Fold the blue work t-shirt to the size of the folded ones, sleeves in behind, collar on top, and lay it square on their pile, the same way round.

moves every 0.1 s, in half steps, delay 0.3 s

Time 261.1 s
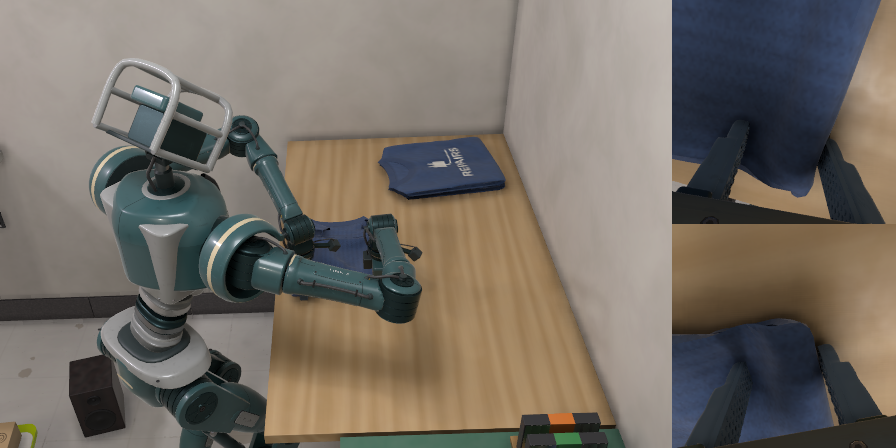C537 R514817607500599515501515401048e518752525 L464818606500599514500514401049e428732657

R499502509499500502495 L501502510499500502495
R499500509 L499502509
R501502506498500499495 L498502506500500500495
R501502503
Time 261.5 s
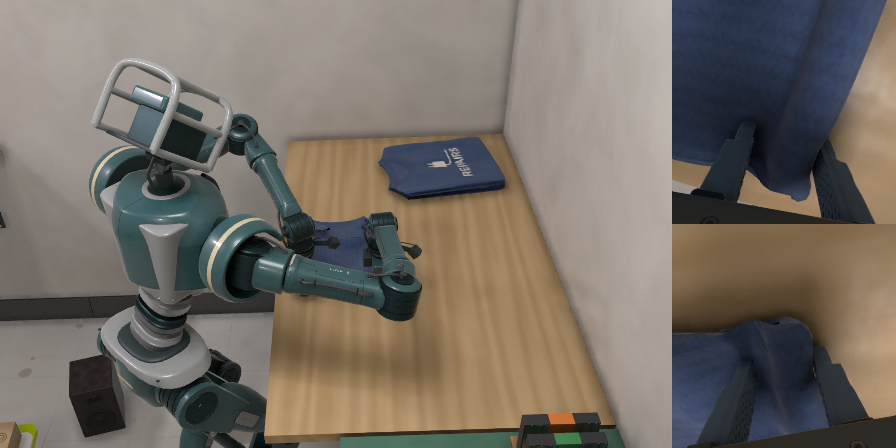C537 R515817609500599515501515401038e518752527 L464818608500599514501514401039e427731658

R500502500500500500495 L499502502500500500495
L500502500
R501502498500500500495 L500502500499500502495
hold
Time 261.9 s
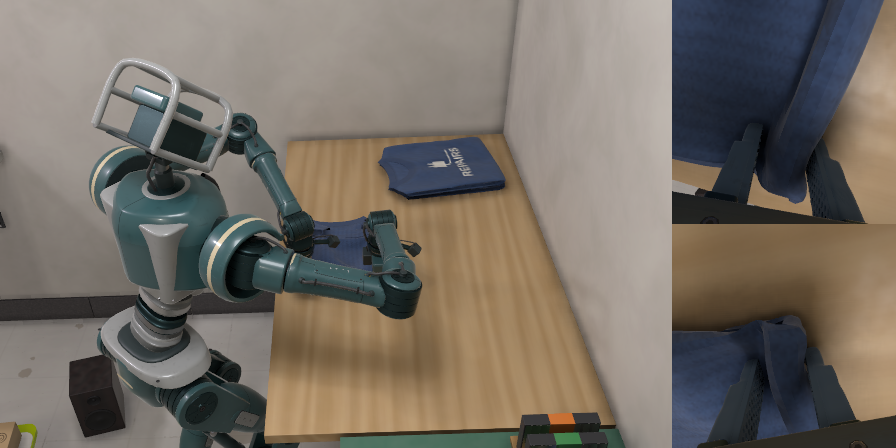C537 R514817610500599514501514401028e518752529 L464818609500599514501514401030e427731659

R500504500500500500495 L498504499499500502495
hold
R500504500500500500495 L498504499500500500495
hold
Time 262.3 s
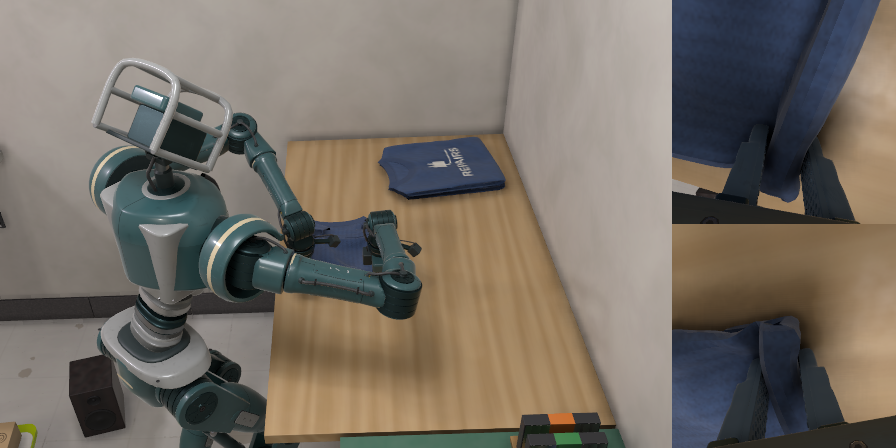C537 R514817610500599514501514401019e518752528 L464817610500599514501514401022e427731659

R500504500499500502495 L498504499499502502495
hold
R500504500500500500496 L498504499499500502495
hold
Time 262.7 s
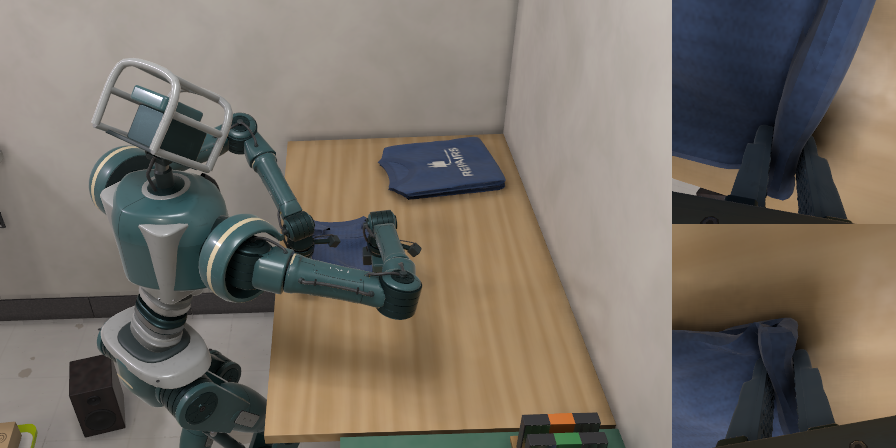C537 R514817610500599514501514401013e518752528 L464817610500599515501515401017e427731659

R500506500500500500497
hold
L498504499497500501496
L498504499497500501505
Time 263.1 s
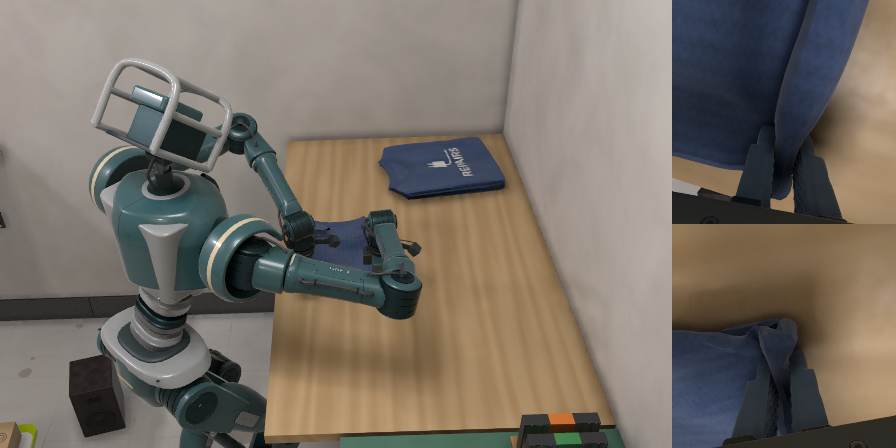C537 R514817610500599514501514401009e518752528 L464817610500599515501515401015e427731659

R500508500499502502497
L498506499500500500505
hold
hold
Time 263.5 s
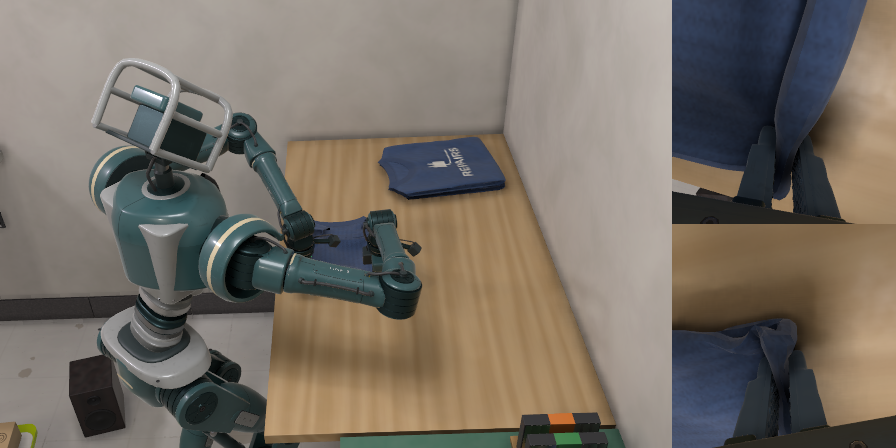C537 R514817610500599514501514401008e518752528 L464817609500599514501514401014e427731659

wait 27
R500500500 L499494502
R501490503 L499484504
R499480504 L498476506499500502505
R501472506 L498470506
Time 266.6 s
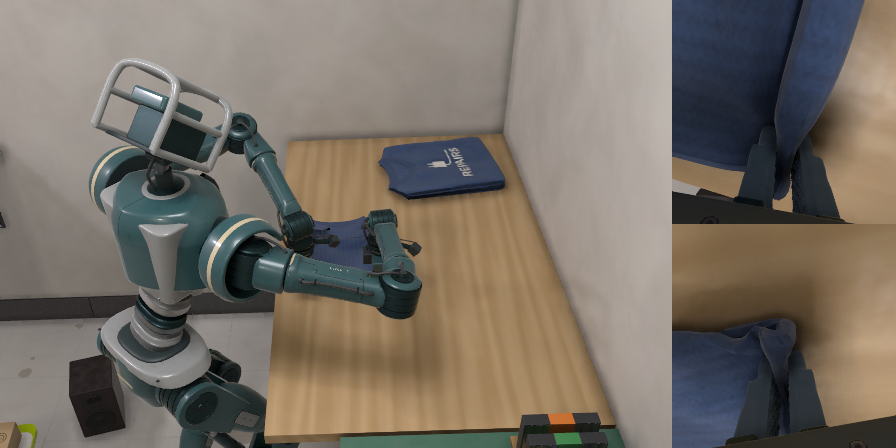C537 R514816610500599514501514401008e518752528 L464817609501599515501515401013e427731659

R500468507 L500466507
R501464510 L501464510
R501460510 L501462510
R501458510e504478508 L501458510
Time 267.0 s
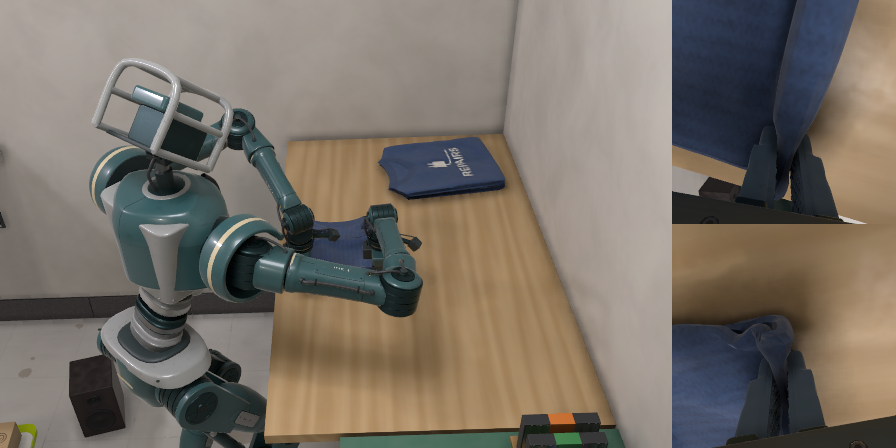C537 R514812611499599514501514401008e518751529 L464812611500599514501514401012e425728661

R499456512 L499454512e486466507
R500452514 L498452513e484468509
R500448514 L498448513
R500446514 L499446516
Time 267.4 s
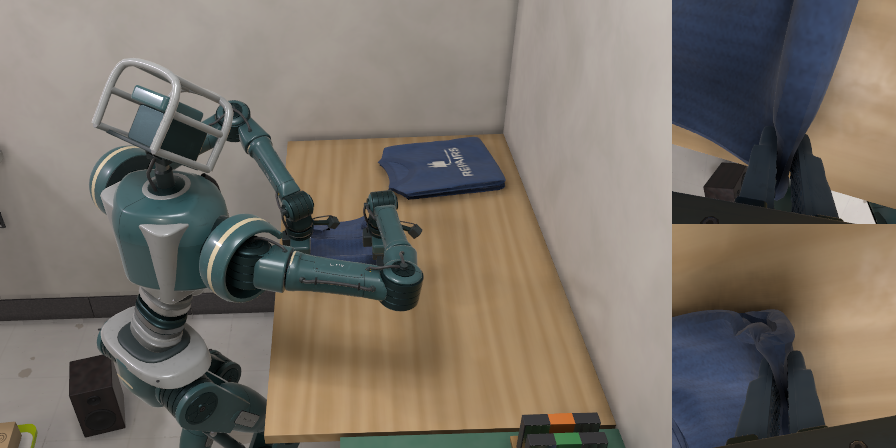C537 R514804613499599514500514401008e519748531 L464804613500599514501514401012e423723663

R501442520501498498500 L499442519
R499440523 L500438522502500501500
R498434525503500499500 L499436523
R499430526 L499432526504500501500
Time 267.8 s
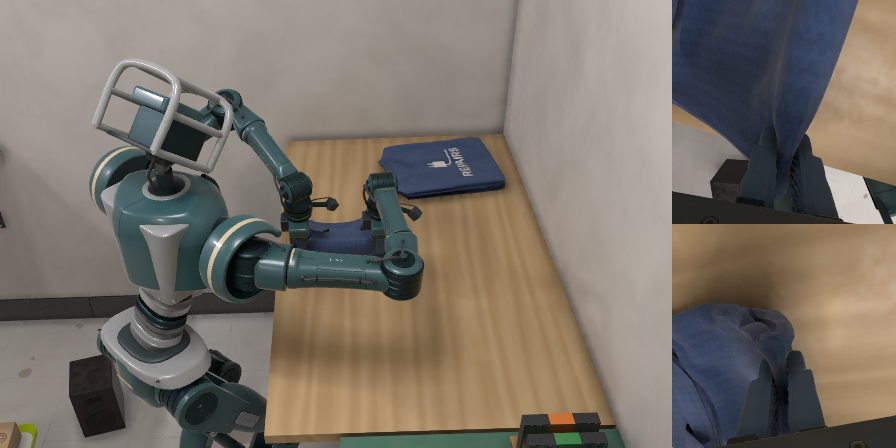C537 R514792616499599514500514401008e520744534 L464792616500599514501514401012e419716665

R500430529503500499500 L497430529
R497430529504500501500 L497428529504500501500
R497428529504500501500 L497428529504498501500
R497426529506500499500 L497426527507500500500
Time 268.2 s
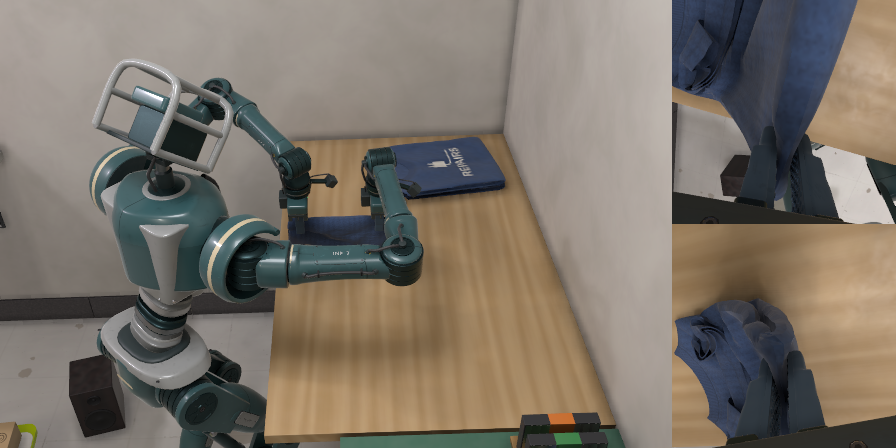C537 R514778622500599516501516401008e520739540 L464778621500599516501516401012e414710668

R497430527507500500500 L495428525507500500500
R496430524507500500500 L496430524507500500500
R495436518507500500500 L495436521507500500500
R493438514507502500500 L493438517507500500500
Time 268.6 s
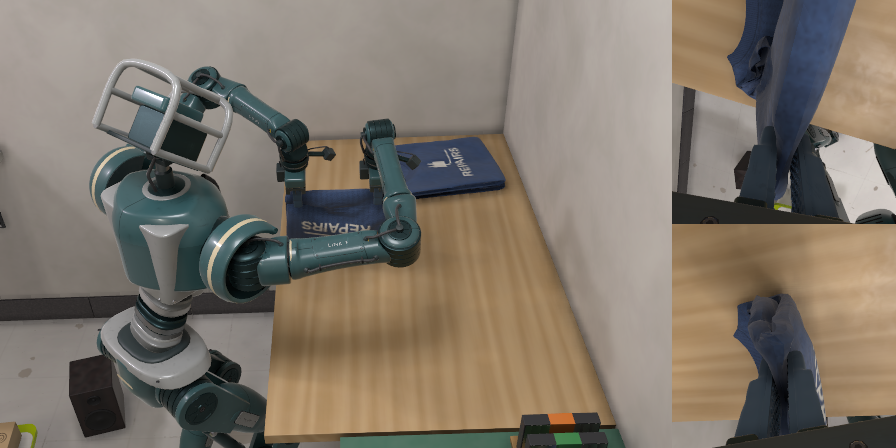C537 R513762628500598519501519402008e519732547 L463762628500598519501519402012e408702669

R490440508508506498500 L487440515509504501505
R483440500510510499500e494468498 L483440518510510499500e469458489
R475442495510514499500 L475442522510516499500e455450489
R468446490511520498500 L472446524510520499500e447452493
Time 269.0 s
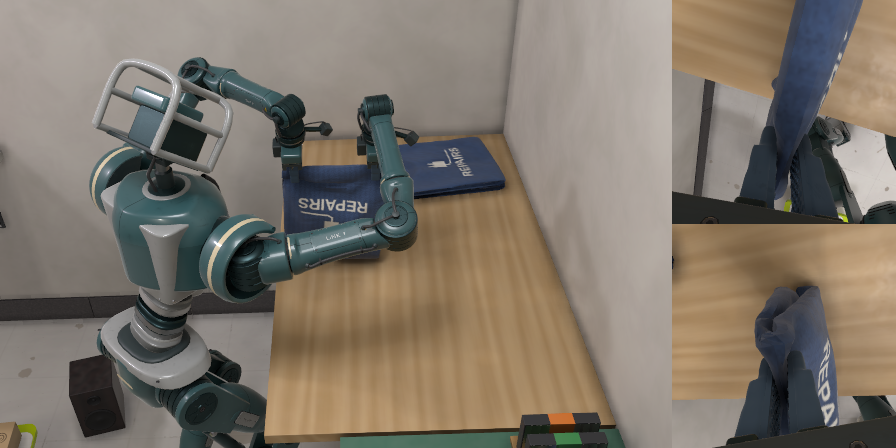C537 R512747632499597524501524403008e518726552 L462747632500597524501524403012e404696668

R466454487511524498500 L469454525513524499500e445460496
R463460483511524498500 L469462525511524498500e449474504
R462472481510524499500 L468472522510524499500e456490516
R462482481507524500500 L471480521508524498500e461498519
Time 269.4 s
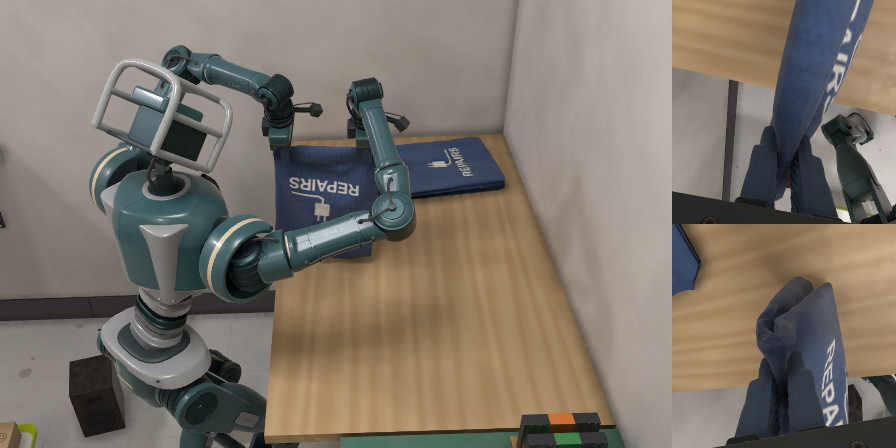C537 R506734632503595531490532406008e517720551 L457734637503595531490531406011e395687666

R460488480506522499500 L472486520507522497500e461500522
R459490479507522497500 L472490517506522499500e461504522
R456490480507524497500e490472493 L472492517506524499500
R456492480504524498500e486460488 L473492515506524499500
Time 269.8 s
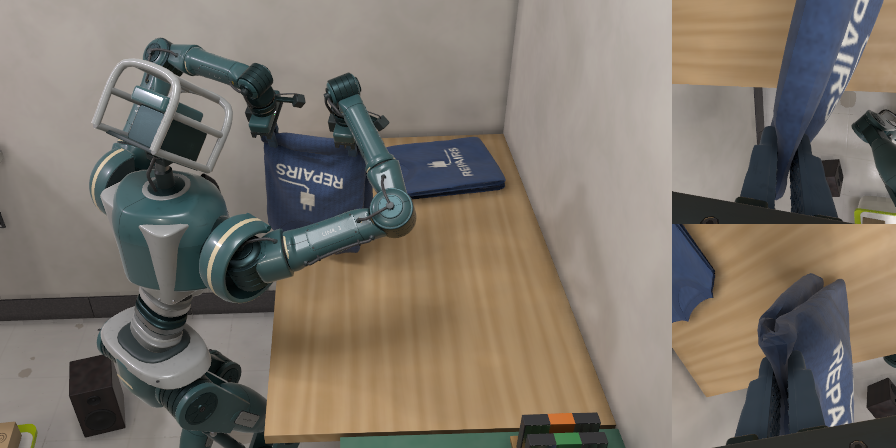C537 R498728628511592537474539412008e516716548 L450728642511592537474539412011e384683668

R456494480503522499500e486462493 L474494514504522498500
R455496477503522499500e484464494 L474496514504522498500
R457496478503522499500e480458494 L477496513503522499500
R457496481503522499500e476452493 L479496510503522499500
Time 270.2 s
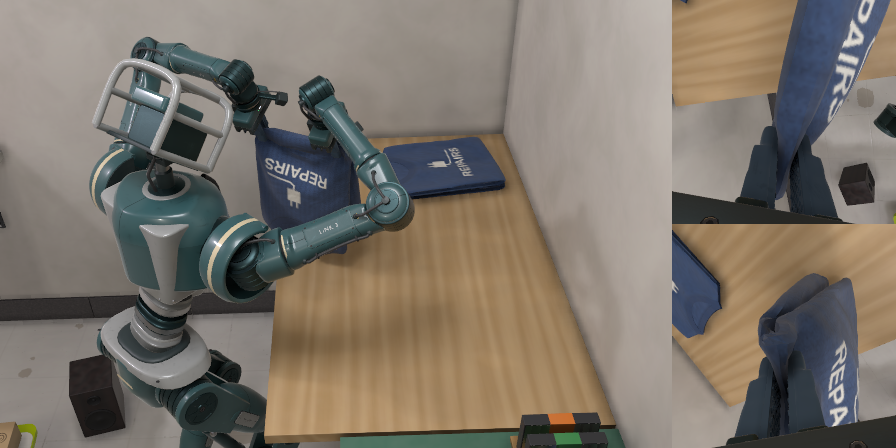C537 R489725623520590539460543419008e514710546 L444726646519590538459543419011e376685673

R459498482501520498500e477460502 L480498508504520498500
R462498484501518498500e476464503 L482498509504518498500
R466500487501516498500e455434474 L486500507501516498500
R470500487501512498500e429408445 L487500505500512500500
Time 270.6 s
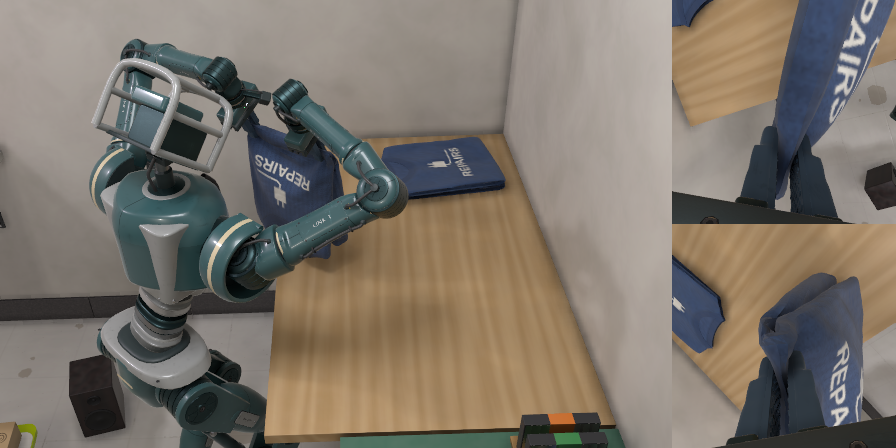C537 R479725618527589537447546428008e510700544 L438725648527589536447545428011e368688678

R485498490500508500500e444436455 L490498501500508500500
R496498495e476478482
hold
L502500501
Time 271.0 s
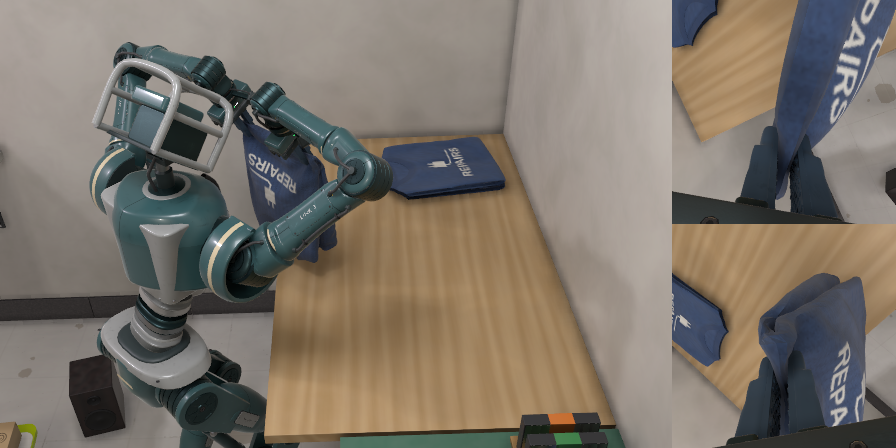C537 R471725615532588534440547435007e500686539 L435724650532588534439547436011e362691681

L499500502501500498505
hold
L500500500
hold
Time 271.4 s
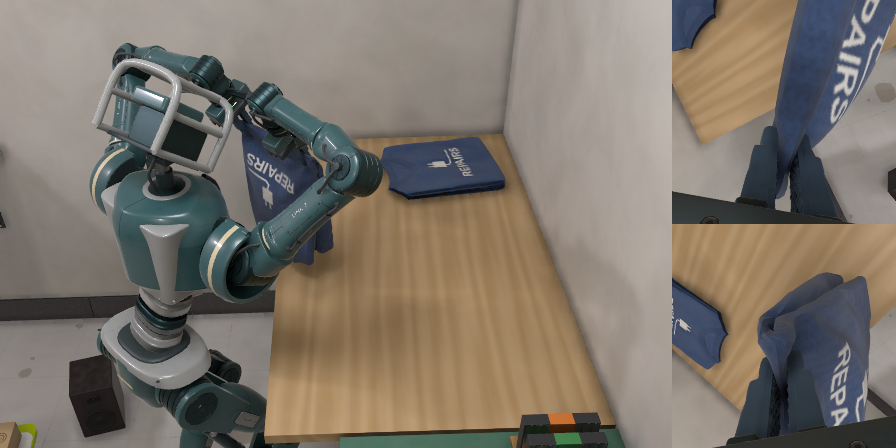C537 R471724615532588534439547436007e497683537 L435724650532588534438547436011e362691681

hold
hold
hold
hold
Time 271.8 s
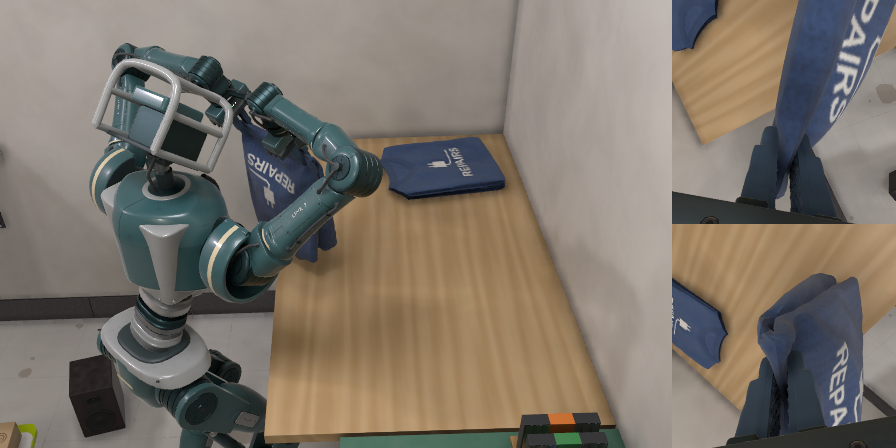C537 R471724615532588534439547436007e497684537 L435725650533588534439547437011e361691681

hold
hold
hold
hold
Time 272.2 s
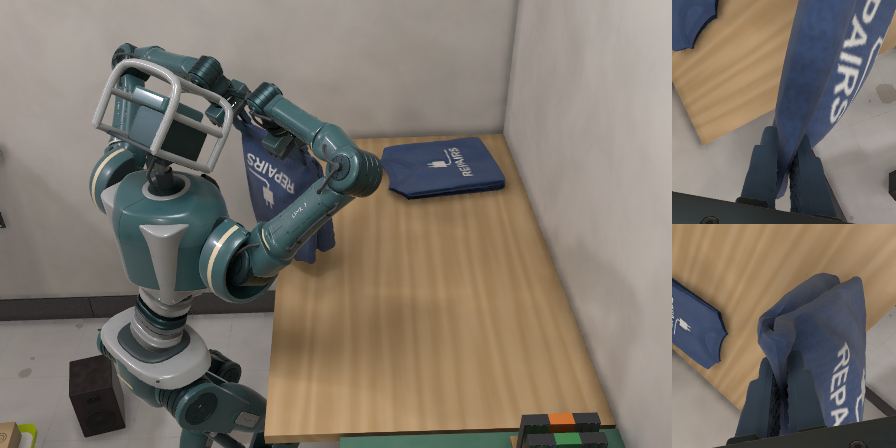C537 R471724615532588534439547436007e497684537 L435724650533588534439547437011e361691681

hold
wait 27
B499502495
B496505485
B493508473
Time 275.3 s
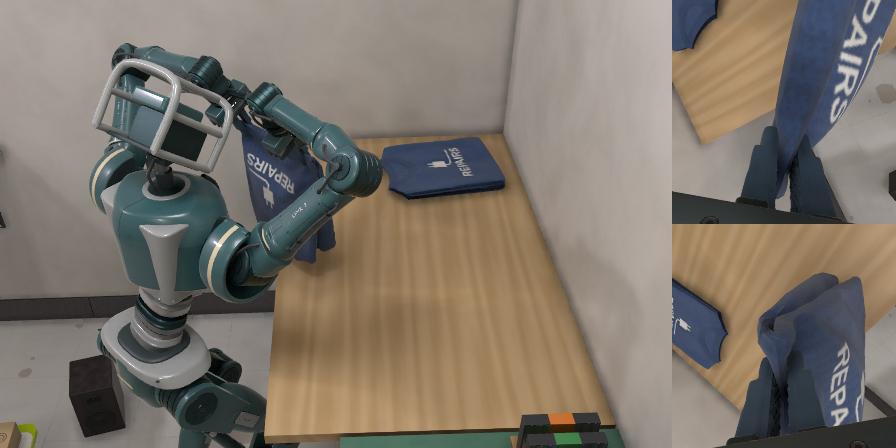C537 R471724615532588534439547436007e497684537 L435724650533588534439547437011e361691681

B491511462
B489514453
B487517444
B485520437
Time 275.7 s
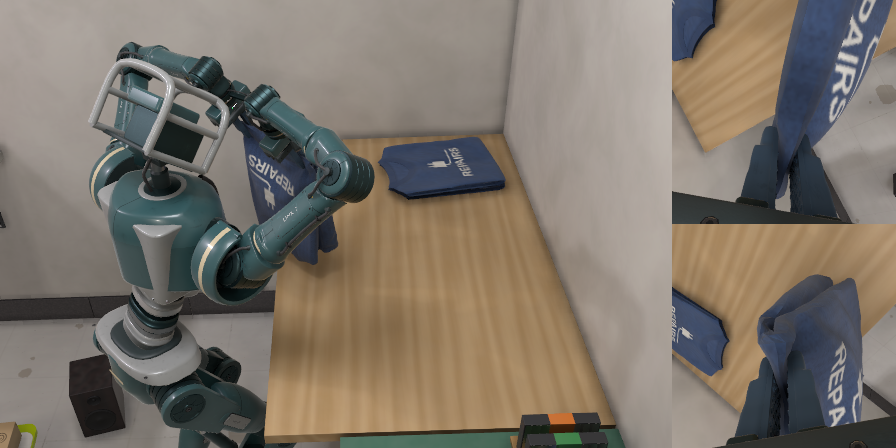C537 R470724611534588532435547440007e493684532 L436724648535588532435547440011e364691682

B483522430
B482523427
R500500500500502500500 B482524423
B483524424
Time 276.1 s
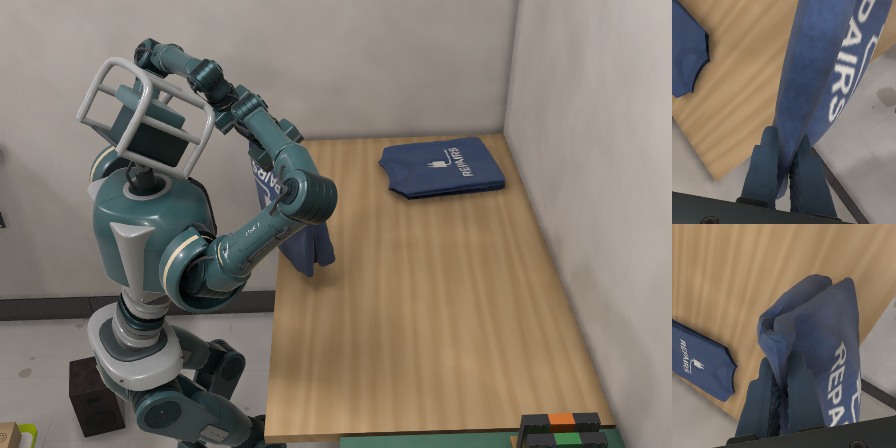C537 R466724598539588525426547452007e476684517 L439724640540588525426547453011e374691687

B483524425
B483523427
B484521431
B485519437
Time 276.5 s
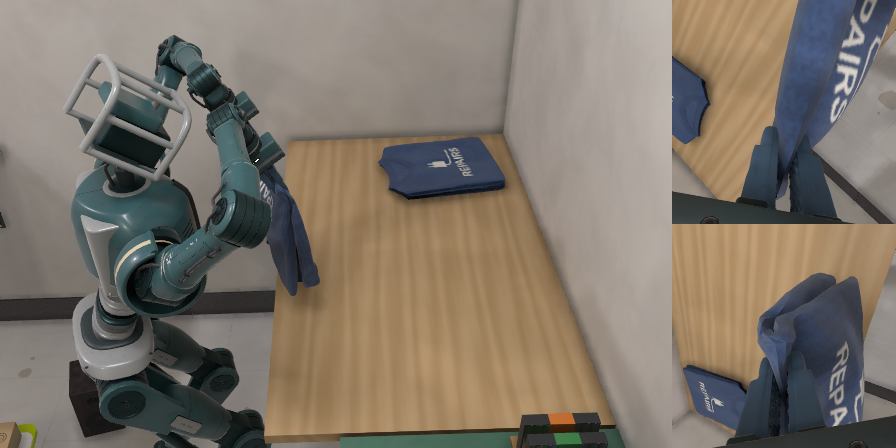C537 R457724582544588515416547471007e449683502 L441724630545588515417547471010e388691690

B487517446
B489514454
B492511464
B494508475
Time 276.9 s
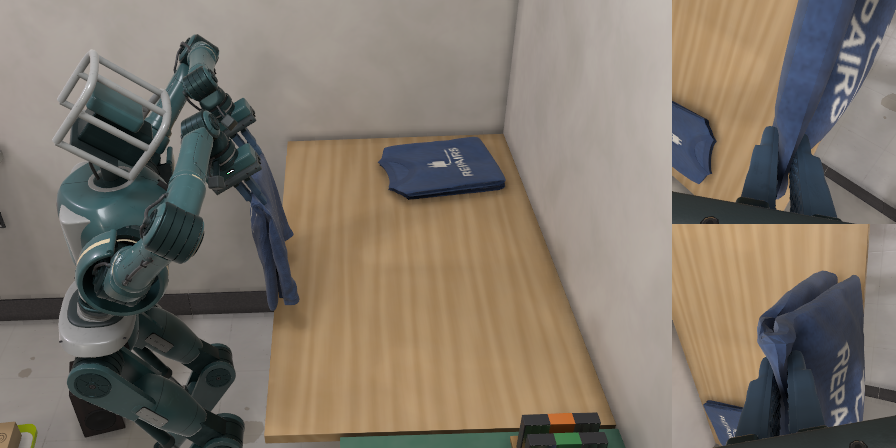C537 R447724571546588506412547489007e421683494 L441724621547588506413547489010e402691691

L500500500502500501500 B497504486
hold
hold
hold
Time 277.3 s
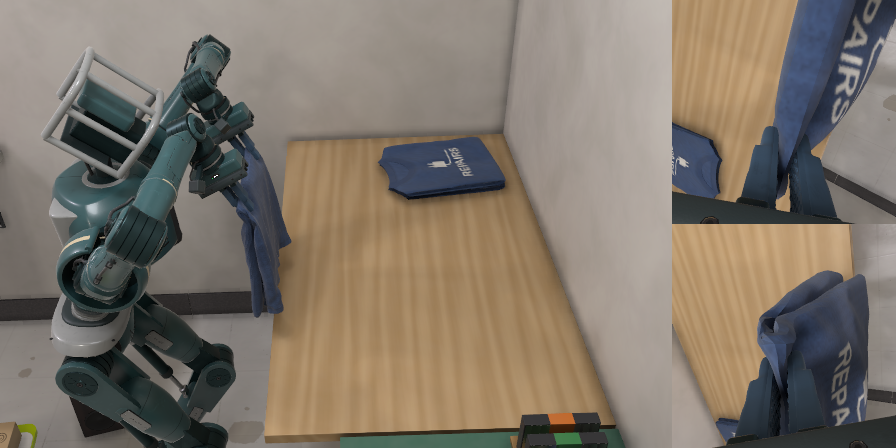C537 R441724566547588501412547498007e406683492 L440724616547588501412547498010e409691690

hold
hold
hold
hold
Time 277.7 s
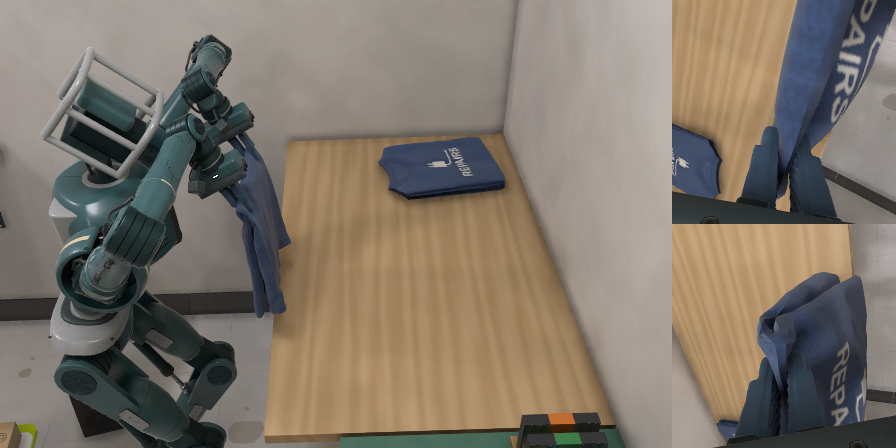C537 R441724566547588501412547498007e405683492 L440724616547588502412547498010e410691689

hold
hold
hold
hold
